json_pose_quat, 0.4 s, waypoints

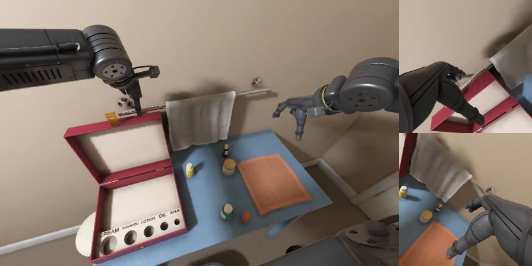R 385 -363 400, 0 0 -100, 100 0 0, 81, tips 13 -11 103, 20 89 104, 5 90 105, -8 34 55, -18 32 51. L 567 38 432, 0 0 -100, -100 0 0, 81, tips 13 10 103, 18 -89 104, 3 -90 105, -11 -90 102, -24 -88 86. Base. Camera 131 -25 718, 67 -20 -72, -28 -96 0
{"right": {"position": [0.385, -0.363, 0.400], "rotation": [0.002, -0.707, -0.707, 0.000], "gripper": 0.081, "thumb": [0.013, -0.011, 0.103], "index": [0.020, 0.089, 0.104], "middle": [0.005, 0.090, 0.105], "ring": [-0.008, 0.034, 0.055], "little": [-0.018, 0.032, 0.051]}, "left": {"position": [0.567, 0.038, 0.432], "rotation": [0.000, 0.708, -0.707, -0.002], "gripper": 0.081, "thumb": [0.013, 0.010, 0.103], "index": [0.018, -0.089, 0.104], "middle": [0.003, -0.090, 0.105], "ring": [-0.011, -0.090, 0.102], "little": [-0.024, -0.088, 0.086]}, "base": [0.000, 0.000, 0.000]}

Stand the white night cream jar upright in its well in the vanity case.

{"right": {"position": [0.434, -0.387, 0.324], "rotation": [0.029, -0.630, -0.776, -0.035], "thumb": [0.013, -0.010, 0.103], "ring": [-0.008, 0.033, 0.056], "little": [-0.017, 0.032, 0.051]}, "left": {"position": [0.568, 0.038, 0.432], "rotation": [0.000, 0.708, -0.707, -0.001]}}
